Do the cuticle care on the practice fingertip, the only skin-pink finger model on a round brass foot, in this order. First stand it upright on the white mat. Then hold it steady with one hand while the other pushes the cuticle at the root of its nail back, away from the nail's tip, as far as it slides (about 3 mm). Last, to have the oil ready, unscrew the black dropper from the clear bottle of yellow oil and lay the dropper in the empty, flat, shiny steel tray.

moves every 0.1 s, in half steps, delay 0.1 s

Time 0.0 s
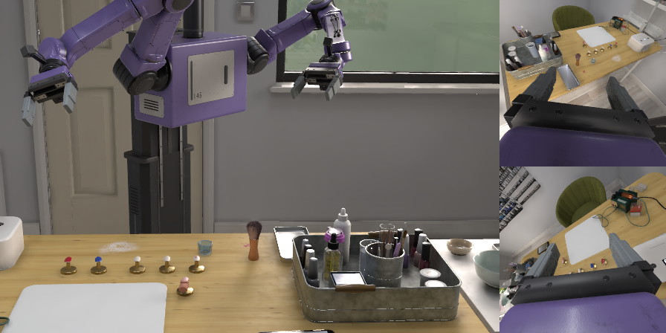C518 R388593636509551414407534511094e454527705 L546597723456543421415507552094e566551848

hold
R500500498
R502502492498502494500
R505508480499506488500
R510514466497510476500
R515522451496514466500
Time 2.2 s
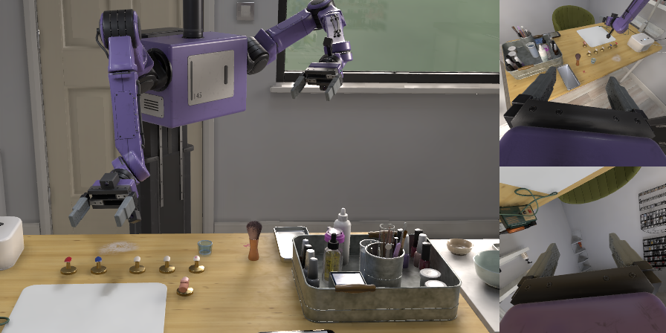C518 R425643589473529408585462463094e423551671 L546597723456543421415507552094e566551848

R587576524497616314500e433552481
R595562531501618324500e435552485
R601544531504620334500e436550489
R603524529510618346500e440546493
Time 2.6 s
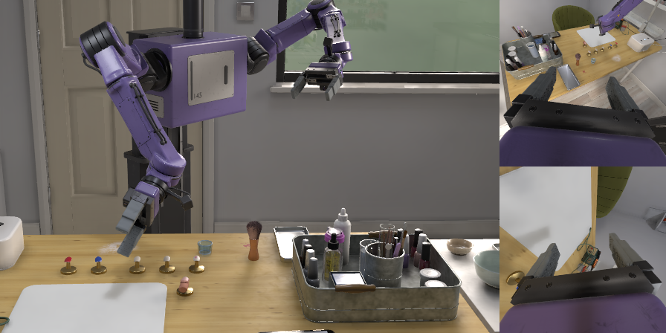C518 R440654593465563430482423439094e413559668 L546597723456543421415507552094e566551848

R601504525515614361500e444542497
R595484519518606375500
R587470512520594391500
R576462508521582407500
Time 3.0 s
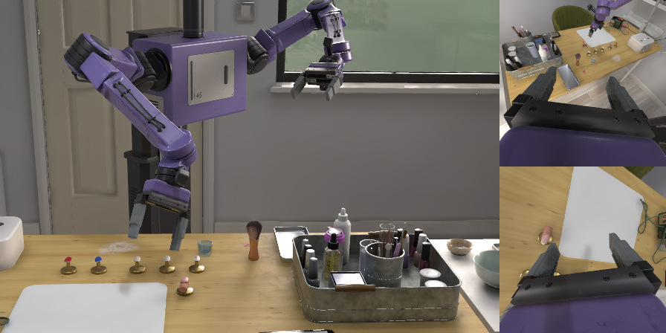C518 R456653597486587453409470471094e404566668 L546597723456543421415507552094e567551848

R562460503520570423500
R548462500519556439500
R534470500514540455500
R522478499510526470500
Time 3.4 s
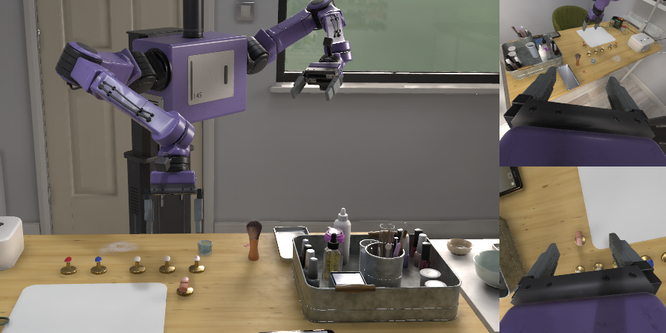C518 R465647597507593464400509504094e400569668 L546597723456543421415507552094e566551848

R510488499
hold
hold
hold
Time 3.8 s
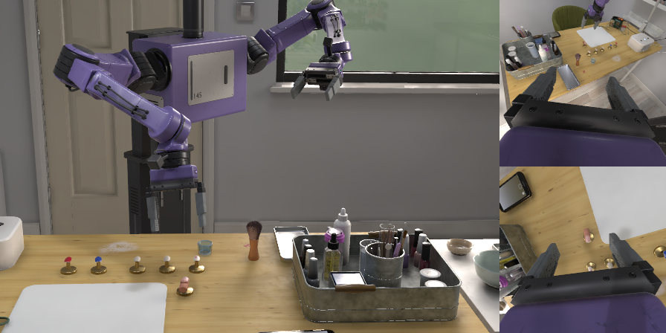C518 R466645597511593466402515510094e399570668 L546597723456543421415507552094e566551848

R500508498500500500460
R502520496500500500460
R502542492500500498469
R505562488
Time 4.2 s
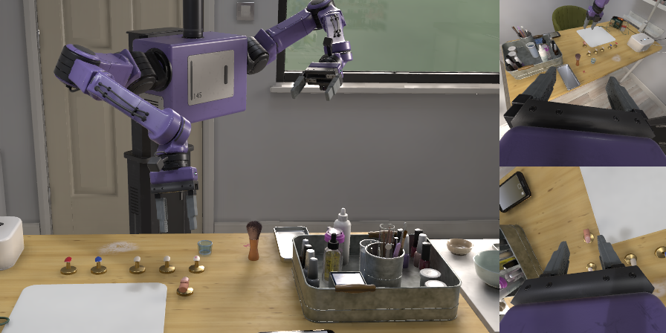C518 R466648596511593466402515510048e400571668 L546597724456543421415507552094e566551848

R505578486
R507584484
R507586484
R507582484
